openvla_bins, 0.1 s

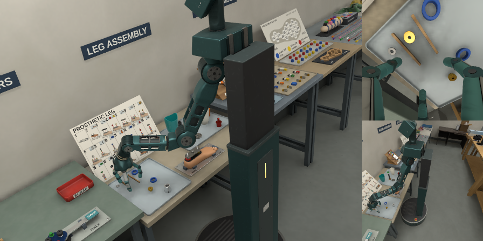R -256 305 1684, 22 86 46, 91 0 -42, 100, tips 0 -58 153, 51 29 153, -50 29 153. Base. Camera 1119, -14 -86 -50

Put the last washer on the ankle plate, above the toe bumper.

128 128 128 128 128 128 229 128 124 128 132 130 128 124 130 128 128 128 128
